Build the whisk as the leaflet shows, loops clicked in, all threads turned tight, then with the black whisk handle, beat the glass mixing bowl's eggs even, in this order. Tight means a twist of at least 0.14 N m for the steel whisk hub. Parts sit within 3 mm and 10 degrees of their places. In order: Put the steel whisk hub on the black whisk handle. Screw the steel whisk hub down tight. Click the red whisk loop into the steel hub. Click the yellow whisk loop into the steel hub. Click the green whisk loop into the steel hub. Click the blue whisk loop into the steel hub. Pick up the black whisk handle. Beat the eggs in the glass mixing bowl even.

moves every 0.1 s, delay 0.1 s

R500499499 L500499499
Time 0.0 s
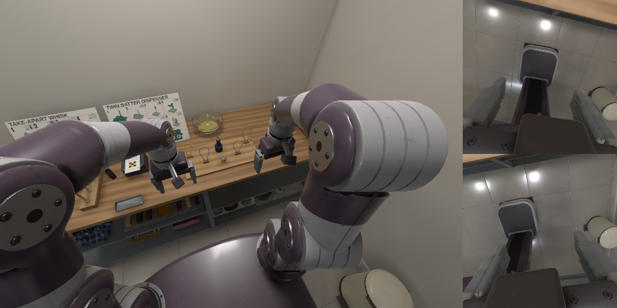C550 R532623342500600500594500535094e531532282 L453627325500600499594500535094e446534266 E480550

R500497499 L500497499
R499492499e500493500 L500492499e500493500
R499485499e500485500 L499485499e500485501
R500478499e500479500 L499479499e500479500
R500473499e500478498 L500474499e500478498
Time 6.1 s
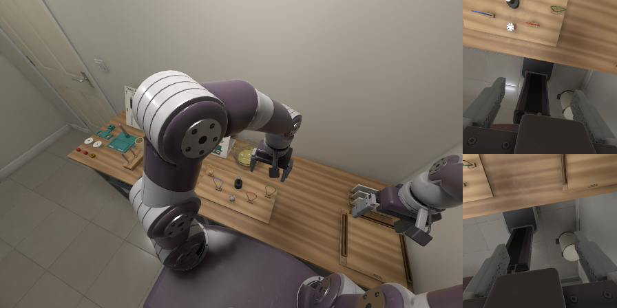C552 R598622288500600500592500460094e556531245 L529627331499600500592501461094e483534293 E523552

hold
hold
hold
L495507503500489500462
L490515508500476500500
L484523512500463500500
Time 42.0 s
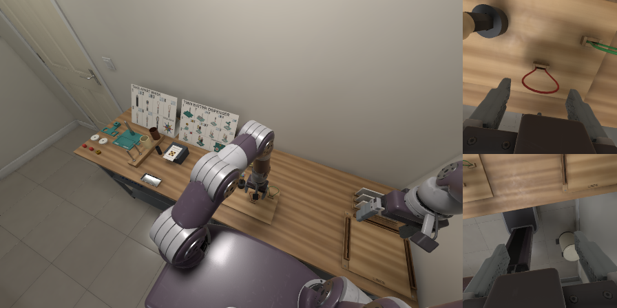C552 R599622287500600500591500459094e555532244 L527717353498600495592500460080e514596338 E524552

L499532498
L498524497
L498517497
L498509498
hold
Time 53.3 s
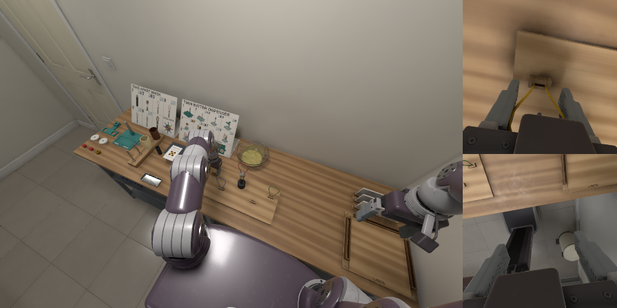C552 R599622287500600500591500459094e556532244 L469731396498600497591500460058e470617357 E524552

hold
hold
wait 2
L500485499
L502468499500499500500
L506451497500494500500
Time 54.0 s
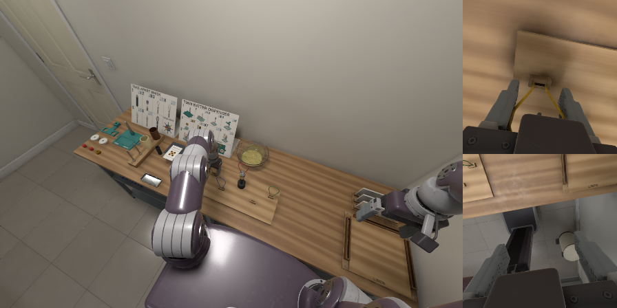C552 R599622287500600500591500459094e556532244 L469727396498600498591501459058e470610357 E524552

L511440494500489500500
Re501501501 L514434492499486500500e508439492
L515433492499485500500
L514434492499485500500
L515434492500485499500
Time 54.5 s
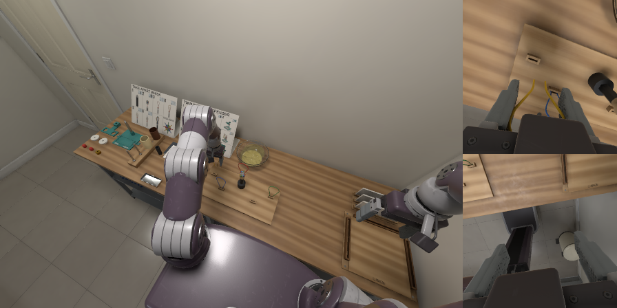C552 R599623287500600500591500459094e556533244 L475696394498600499598501480058e473580351 E524552

L521437489500484499500
L528442486499484500500
L541456480499483500500
L551472475500483500500
L555488474500484500500
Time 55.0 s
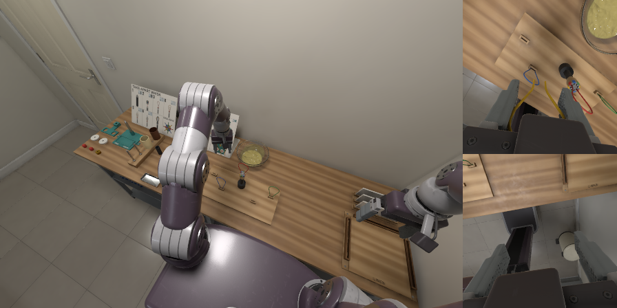C552 R599623287500600500591500459094e556533244 L488669389499600500600501506058e480563341 E524552

L553497475500486499500
L541502480500490499500
L525501487500495499500
L511500493
L502499497500499499500
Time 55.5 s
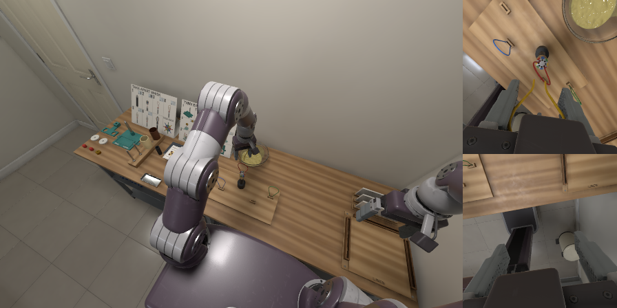C552 R599623287500600500591500459094e555533244 L510667379498600500596502527058e491560334 E524552

hold
hold
L499509499501497500500
L499521499502495500500
L499532499501496500500
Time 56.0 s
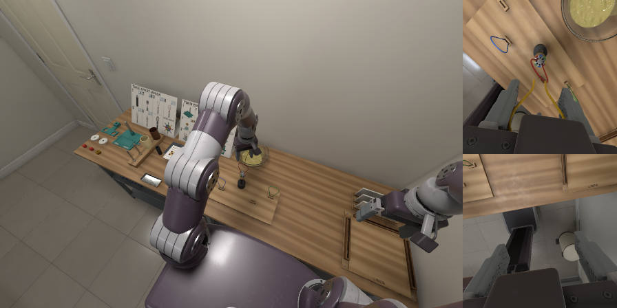C552 R599623287500600500591500459094e556533244 L511669378499600500596501529058e492560334 E524552

L499539499
L499542499
L499540499
L499531499
L500520499
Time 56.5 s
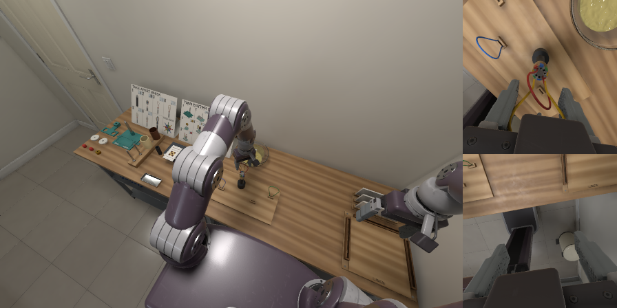C552 R599623287500600500591500459094e555533244 L511690378499600500595501533058e496576342 E524552

L500509499
hold
hold
hold
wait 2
L499504499501500500500
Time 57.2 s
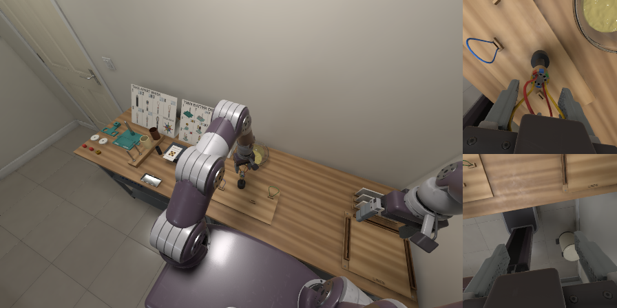C552 R599623287500600500591500459094e555533244 L511694378499600501595501532058e496578343 E524552

L499508498
L500510498
L500509499
L499505500
hold
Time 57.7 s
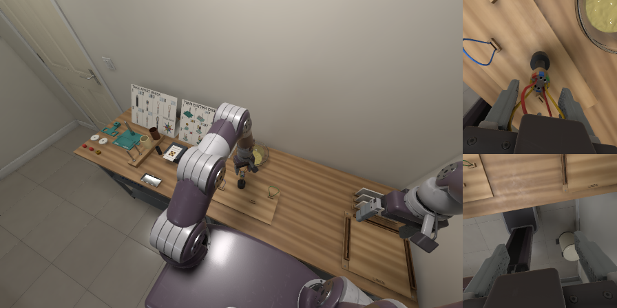C552 R599623287500600500591500459094e555533244 L511698378499600502595500532058e497581344 E524552

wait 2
L500499499
L500500499
L500503499
L499506499
L499508499
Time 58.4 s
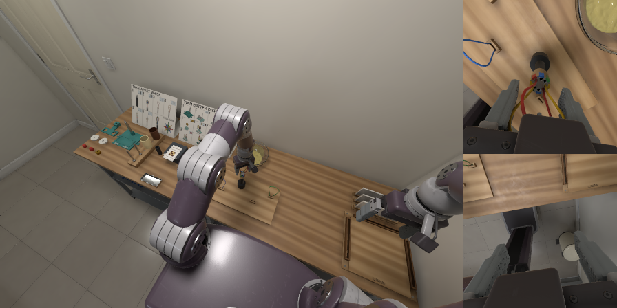C552 R599623287500600500591500459094e555533244 L511699378499600502595500532058e497582344 E524552

L499509499
L499512499
L498513499
hold
L498511498
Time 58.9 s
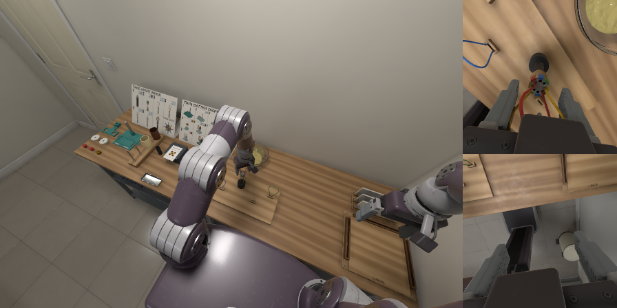C552 R599623288500600501591500459094e556533246 L511700379499600503595500532058e498583346 E524552

L498507498
L498502498
L498499498
L498496498
L499494498
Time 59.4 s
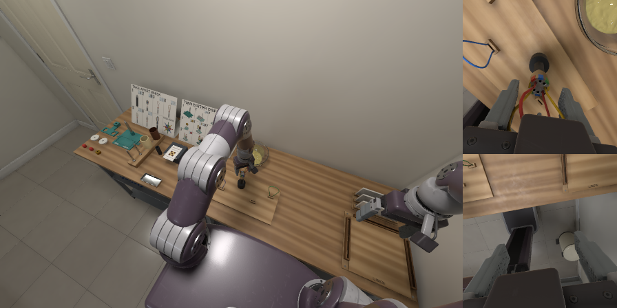C552 R599623287500600500591500459094e555533244 L511700378499600502595500532058e497582344 E524552

L499494498
hold
hold
hold
L499502499
